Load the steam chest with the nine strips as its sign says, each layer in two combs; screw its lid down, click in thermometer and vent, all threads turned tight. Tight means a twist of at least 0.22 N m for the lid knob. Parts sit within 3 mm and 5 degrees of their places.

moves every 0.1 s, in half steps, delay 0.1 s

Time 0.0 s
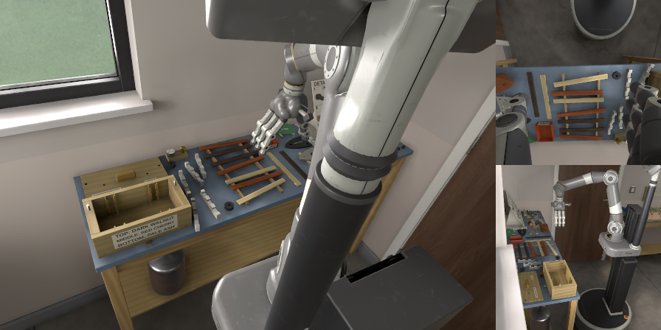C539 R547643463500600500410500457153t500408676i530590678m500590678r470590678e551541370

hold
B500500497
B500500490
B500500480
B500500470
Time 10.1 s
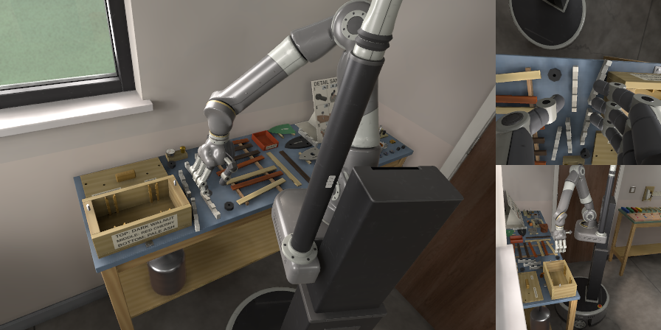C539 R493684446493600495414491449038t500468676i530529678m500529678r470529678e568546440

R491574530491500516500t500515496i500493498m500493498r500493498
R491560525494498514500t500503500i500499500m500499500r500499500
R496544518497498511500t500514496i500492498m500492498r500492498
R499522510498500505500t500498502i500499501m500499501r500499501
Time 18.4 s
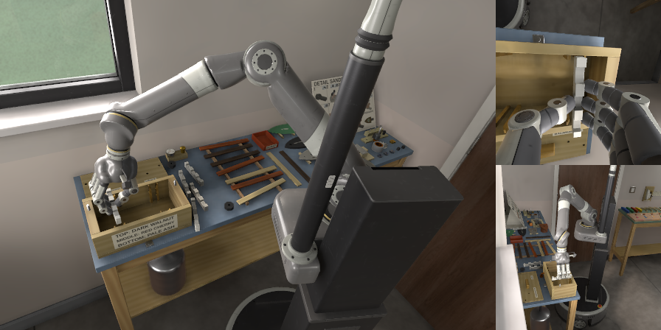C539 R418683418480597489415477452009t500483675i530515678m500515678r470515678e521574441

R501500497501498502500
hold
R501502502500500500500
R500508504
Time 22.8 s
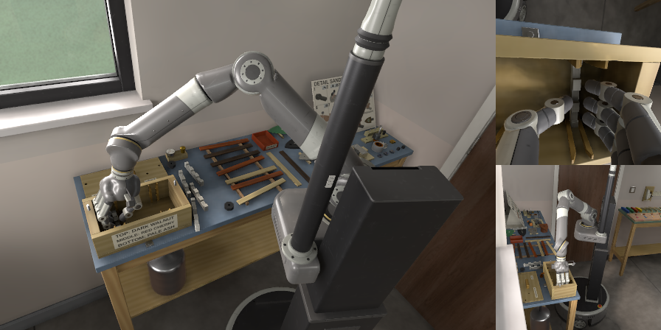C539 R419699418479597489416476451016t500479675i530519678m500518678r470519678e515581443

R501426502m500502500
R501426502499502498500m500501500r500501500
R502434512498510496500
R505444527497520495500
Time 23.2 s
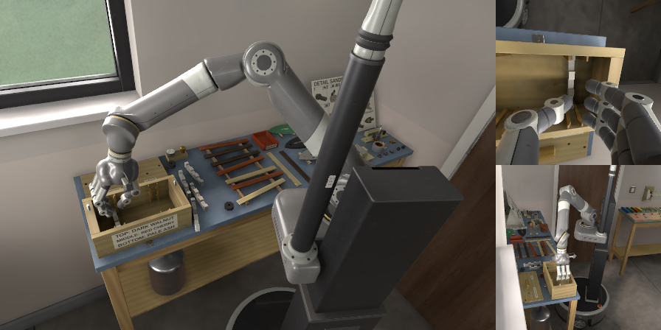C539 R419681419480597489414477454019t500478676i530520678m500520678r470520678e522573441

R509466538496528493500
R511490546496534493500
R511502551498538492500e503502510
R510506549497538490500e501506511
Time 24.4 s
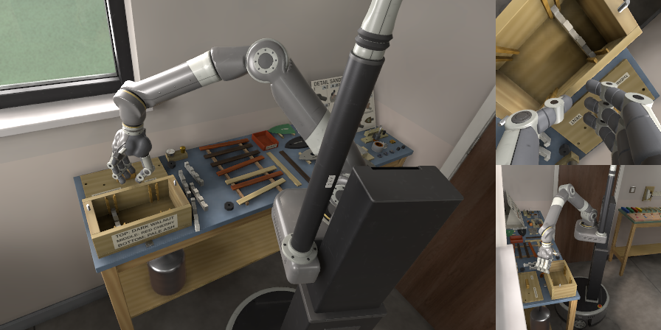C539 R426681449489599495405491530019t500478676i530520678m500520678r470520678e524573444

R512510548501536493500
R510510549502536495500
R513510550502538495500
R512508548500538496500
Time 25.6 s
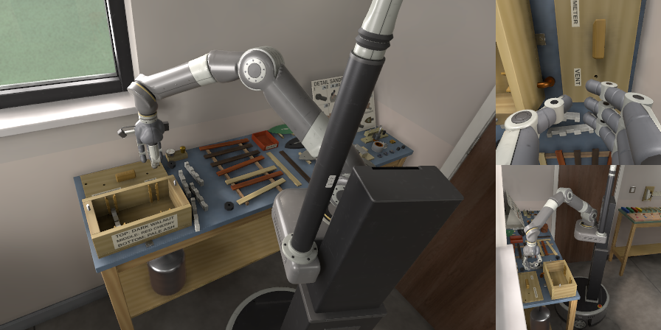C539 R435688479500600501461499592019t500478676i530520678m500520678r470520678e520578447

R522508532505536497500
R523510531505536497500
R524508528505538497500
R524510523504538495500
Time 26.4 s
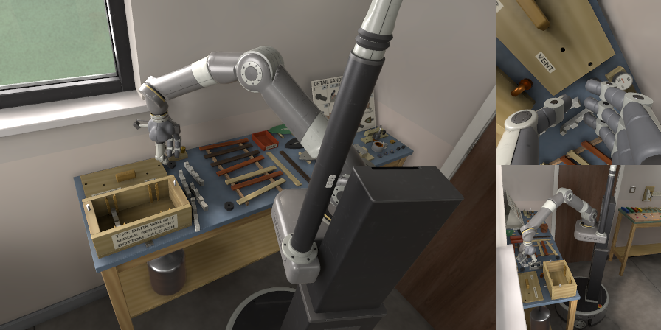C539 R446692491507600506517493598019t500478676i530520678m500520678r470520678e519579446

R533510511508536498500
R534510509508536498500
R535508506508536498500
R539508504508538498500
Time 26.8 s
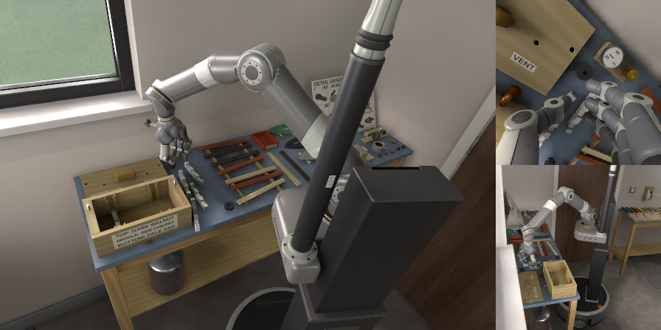C539 R453695493511599508544488589019t500478676i530520678m500520678r470520678e520577444

R540508499508538498500e509486491
R541510496506536499500e509486491
R543510495506534499500e506484486
R541508492508534498500e504484482
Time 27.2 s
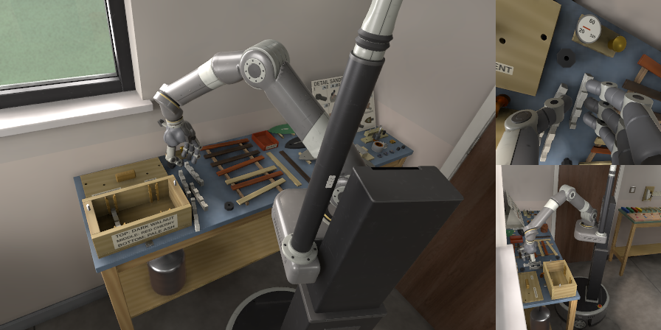C539 R464697493515598510570482570019t500478676i530520678m500520678r470520678e522573441

R533506494508528498500
R527504495506520499500
R514504497503512501500
R504502500500504500500
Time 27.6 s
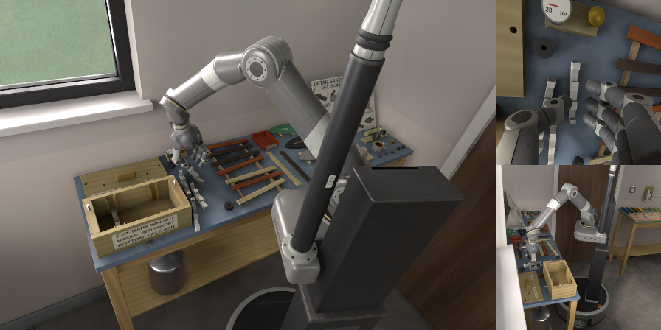C539 R469698491517598512580479556019t500478676i530520678m500520678r470520678e522571438

hold
hold
R508512493t500496500i500504500m500504500r500504500
R513528491
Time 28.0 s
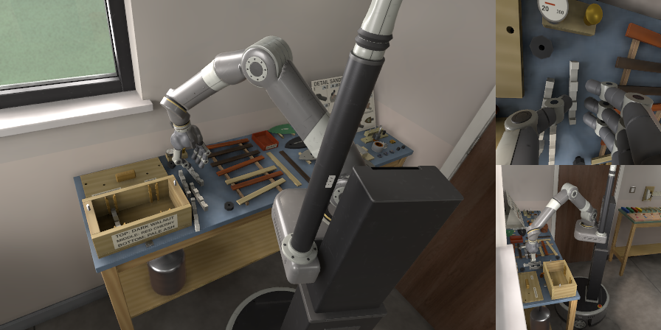C539 R469698492517598512580479556019t500478676i530520678m500520678r470520678e522571438

R512536493t500497500r500503500
R507534496
R504532498
R502528499
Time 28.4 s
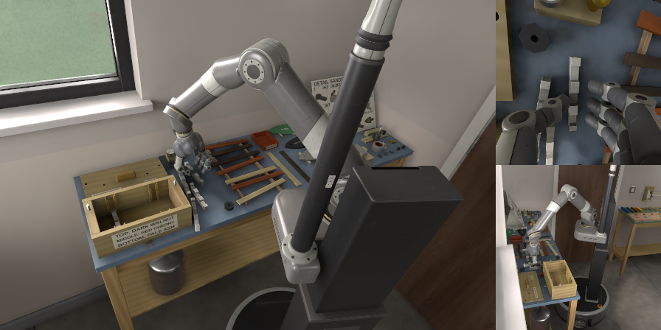C539 R472706490517598512580479556026t500475676i530523678m500523678r470523678e521573439

R501518502
R501508502
hold
Rt500498501
hold
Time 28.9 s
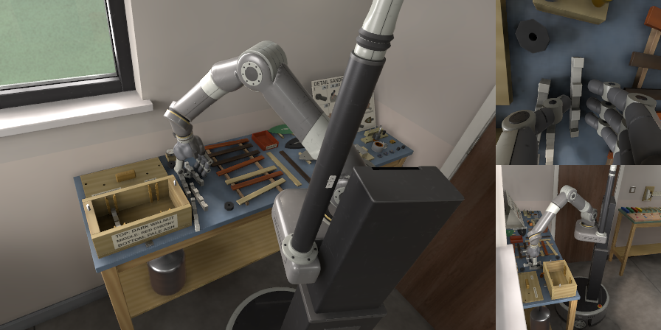C539 R471709490517598512580480557025t500476675i530523678m500524678r470523678e519574440

Rt500497501
Rt500502501i500496500m500496500r500496500
Rt500503501i500495500m500495500r500495500
Ri500495500
Rt500504500i500495500m500495500r500495500
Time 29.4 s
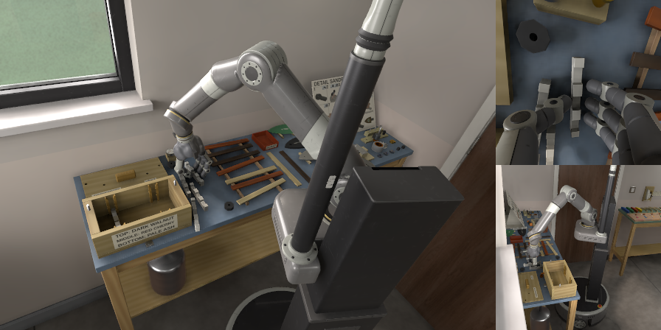C539 R471709490516598512580480557020t500478676i530520678m500520678r470520678e520574440

Rt500504500i500495500m500495500r500495500
Rt500504500i500495500m500495500r500495500
Rt500504501i500495500m500495500r500495500
Rt500499501i500500499m500498500r500500499
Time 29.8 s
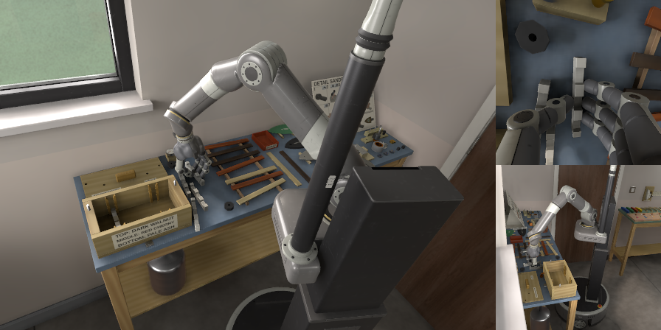C539 R471709490517598512580480557012t500481676i530516678m500515678r470516678e519574440

Rt500504499i500497499m500498499r500497499
Rt500509496i500495498m500496498r500495498
R503504501t500513494i500492497m500494497r500493497
R503496501
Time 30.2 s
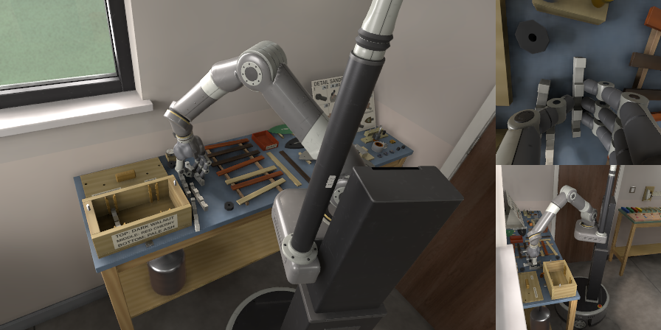C539 R471709490517598512580480557010t500482675i530515678m500515678r470515678e519574440

R502486499m500493497r500492497
R500472500t500512495m500493498r500493498
R502462499
R500456500
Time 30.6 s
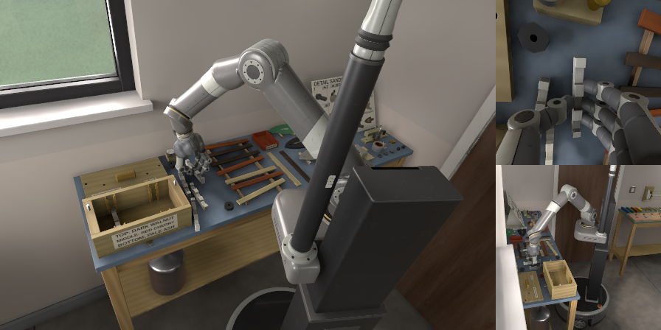C539 R472705490517598512580479556009t500482675i530515678m500514678r470515678e520573439

R500460500
R500476500
R500492500
hold
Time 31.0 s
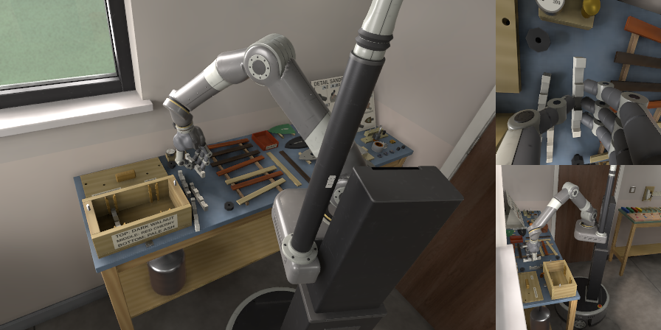C539 R472698490517598512580479557009t500482675i530515678m500514678r470515678e523569437

hold
hold
hold
R501500502
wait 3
R502478499
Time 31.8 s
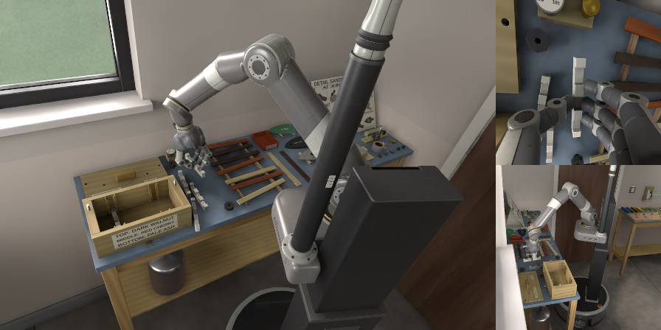C539 R472698490517598512580479557009t500482675i530515678m500514678r470515678e523569437

R500452496
R492430481
R484422461500502500500
R474428439502504499500
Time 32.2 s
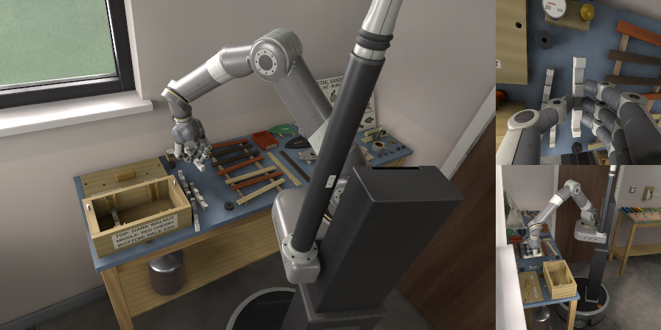C539 R471687488517598512580480556009t500482675i530515678m500514678r470515678e526565435

R466442421501504497500
R461458410501504497500
R458470405501504497500
R458474402499506498500
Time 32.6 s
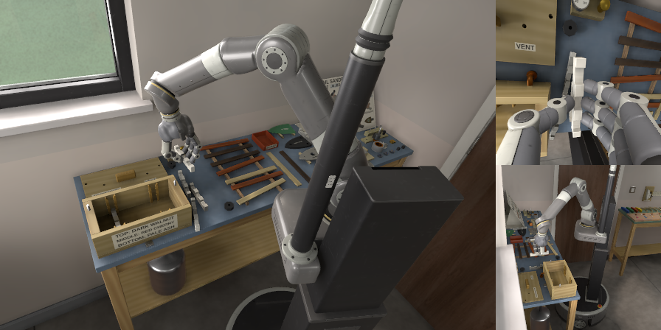C539 R463675470518598512582478554009t500482675i530515678m500514678r470515678e528560425

R458478402499506498500
R458484402499504498500
R458496402501504497500
R461518412502504499500
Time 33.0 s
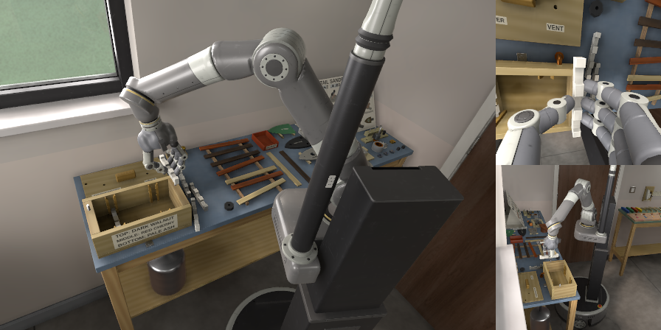C539 R454671448520597512583477551009t500482675i530515678m500514678r470515678e526560416

R467540427500504500500
R482552455
R494550485
R500530500
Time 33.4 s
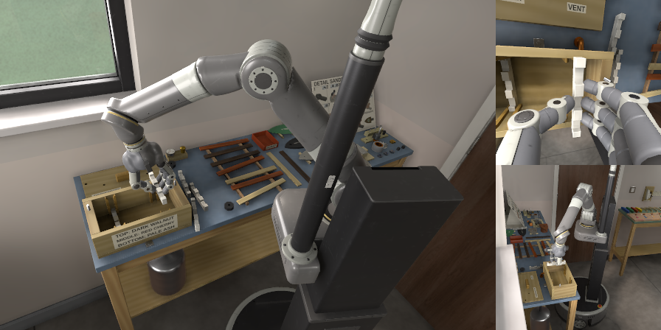C539 R448680435521597512584476549009t500482675i530515678m500514678r470515678e519565411

R500508500
hold
R502498499
hold
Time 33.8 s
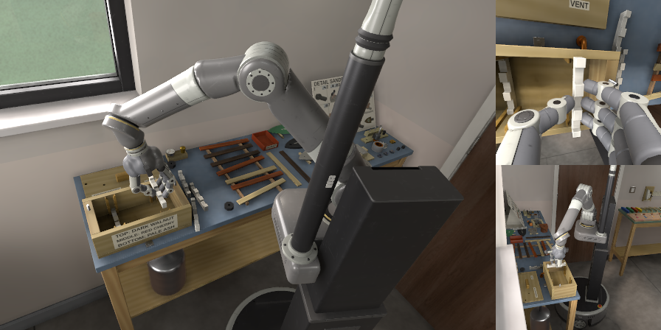C539 R448682435520597512584477549009t500482675i530515678m500514678r470515678e518566411

R504500498
R506500494
hold
R501500497
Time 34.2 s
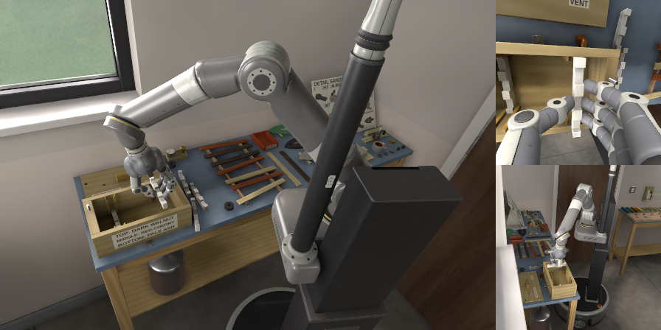C539 R449682434520597512584477549009t500482675i530515678m500514678r470515678e519565411

hold
hold
R501506502
R501512502
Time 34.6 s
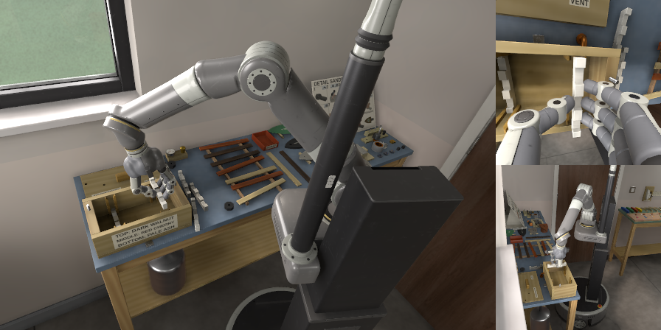C539 R449683434520597512584477549009t500482675i530515678m500514678r470515678e519565410

R501516502
R502516499
R502510499
Ri500494499m500493497r500492497
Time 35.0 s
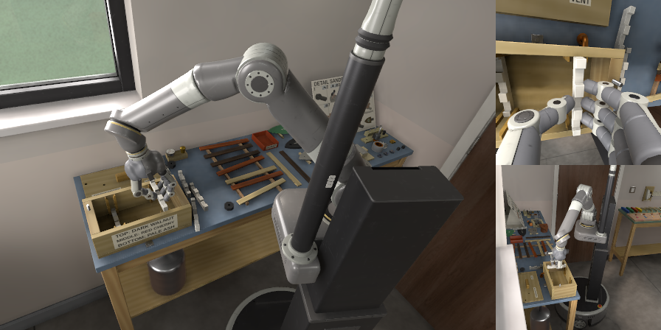C539 R449686434520597512584477549009t500482675i530514677m500514678r470515678e517566411

hold
hold
R500494500496502497500
R501486502493502495500
R499484503490502494500
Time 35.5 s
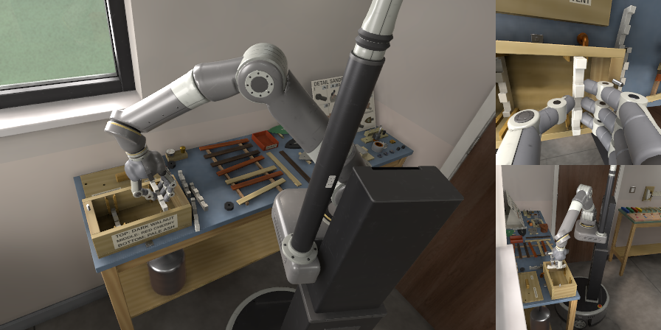C539 R449685434521597511584477548009t500482675i530515678m500514678r470515678e517567411

R499484503491502496500
hold
R502496499
hold
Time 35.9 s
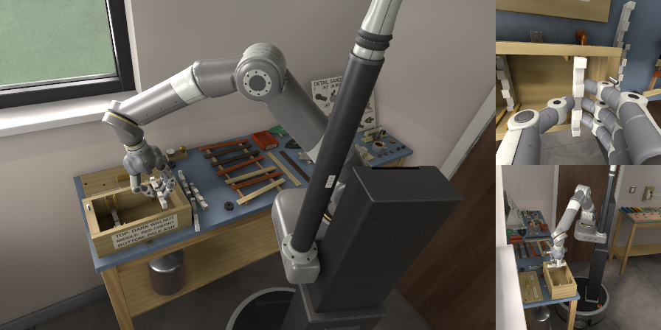C539 R449683434524597505584477549009t500482675i530515679m500514678r470515678e517567413

R500498500
R500500500
R502506499503498501500
R501512497506496503500
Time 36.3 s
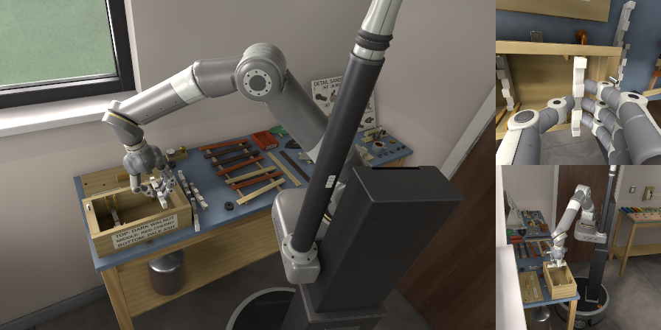C539 R449683434524597506584477549009t500482675i530515679m500514678r470515678e517567413

R501516497
R502516499
R501510502
hold
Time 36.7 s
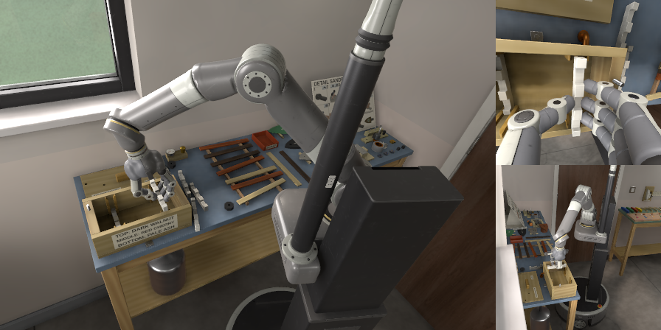C539 R449686434522597509584476549009t500482675i530515679m500514678r470515678e517568412

hold
hold
hold
R500520500
R500540500i500493497
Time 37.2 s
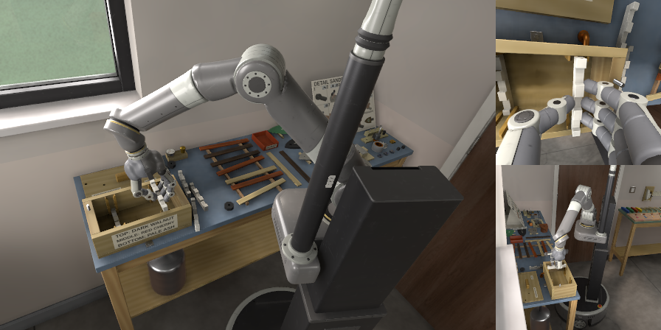C539 R449686434522597509584477549009t500482675i530515679m500514678r470515678e516568412

R501552502
R501556502
R502554499
R502550499
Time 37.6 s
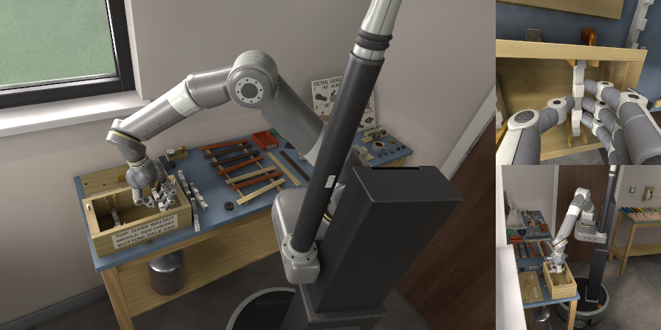C539 R449696434522597509584476549009t500482675i530515678m500514678r470515678e512572413

R500538500
R500526500
R500512500
hold
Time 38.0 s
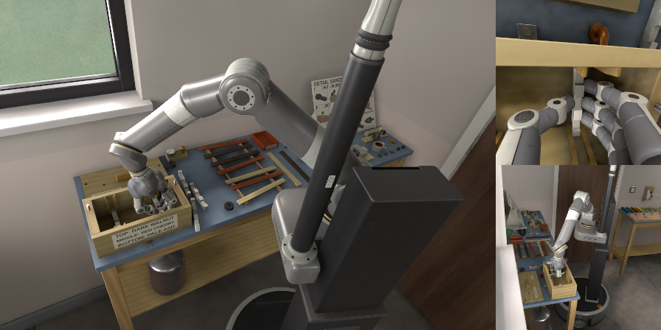C539 R449706434522597509584476549009t500482675i530515678m500514678r470515678e509577413

hold
Rt500506498i500496499m500497499r500496499
Rt500501500i500499500m500499500r500499500
Rt500498500i500502500m500501500r500502500
Rt500497500i500503500m500503500r500503500
Rt500497500
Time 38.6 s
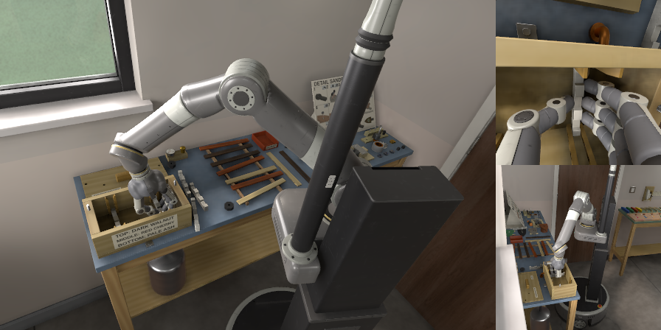C539 R449706434522597509584477549012t500481675i530517679m500516678r470517679e509577413

Ri500502500m500502500
Rt500497500
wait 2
Rt500497501
hold
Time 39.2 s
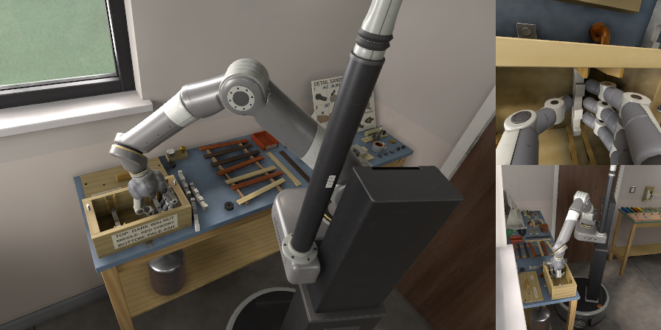C539 R449706434522597509584477549016t500479675i530519679m500518678r470518679e509577413

hold
R500478500e510488506
R500454500
R503438501t500501500i500502499m500502499r500502499
R502432499t500501500m500502500
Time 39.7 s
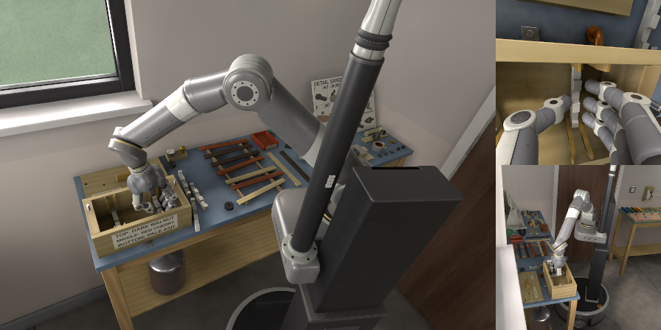C539 R449697434522597509584477549018t500477676i530519679m500518678r470518678e513572413

R500428500
R503428501500498500500r500501500
R519432501497490499500
R537442501496484500500
